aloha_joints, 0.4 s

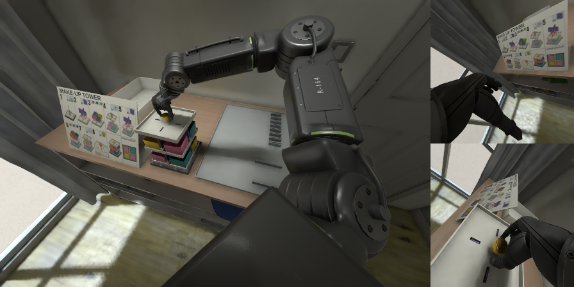R joints 121 45 -122 103 86 -46 39, 569 -167 242, -2 -2 -100, 93 37 -2, 24, tips 13 14 105, 13 64 106, 5 37 57, -9 35 49, -18 34 45. L joints -24 127 30 118 89 -50 57, 504 264 306, 0 0 -100, -100 0 0, 81, tips 13 10 103, 18 -89 104, 3 -90 105, -11 -90 102, -24 -88 86. Torso joints 756. Base. Head -38 49. Camera 115 -48 583, 52 -40 -76, -61 -79 0
[-0.423, 2.217, 0.516, 2.063, 1.550, -0.873, 0.986, 1.00, 0.013, 0.010, 0.103, 0.018, -0.089, 0.104, 0.003, -0.090, 0.105, -0.011, -0.090, 0.102, -0.024, -0.088, 0.086, 2.106, 0.791, -2.137, 1.804, 1.498, -0.810, 0.681, 0.30, 0.013, 0.014, 0.105, 0.013, 0.064, 0.106, 0.005, 0.037, 0.057, -0.009, 0.035, 0.049, -0.018, 0.034, 0.045, 0.756, 0.000, 0.000, 0.000, -0.662, 0.854]

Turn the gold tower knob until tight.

[-0.424, 2.217, 0.515, 2.063, 1.549, -0.872, 0.987, 1.00, 0.013, 0.010, 0.103, 0.018, -0.089, 0.104, 0.003, -0.090, 0.105, -0.011, -0.090, 0.102, -0.024, -0.088, 0.086, 1.805, 0.785, -1.790, 1.416, 2.204, -1.084, -0.860, 0.31, 0.013, 0.014, 0.105, 0.013, 0.065, 0.106, 0.005, 0.037, 0.062, -0.009, 0.034, 0.053, -0.018, 0.033, 0.047, 0.756, 0.000, 0.000, 0.000, -0.660, 0.853]
